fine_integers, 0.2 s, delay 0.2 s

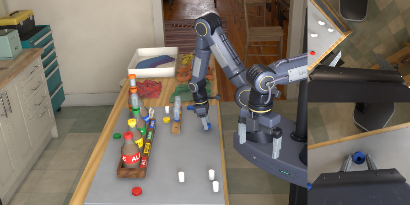R 68 -452 897, -11 14 -98, 80 61 0, 43. L 429 120 1189, 0 0 -100, 0 100 0, 110. Base. Camera 1246 708 1829, -54 -72 -43, -77 63 -9
6845,-45171,89735,-13248,-26714,-1165,4314,42924,11956,118885,4,-31398,-18,11000,0,0,0

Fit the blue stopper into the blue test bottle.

7043,-45371,90502,-13250,-26715,-1164,2138,42927,11952,118885,3,-31408,-5,11000,9,11,6
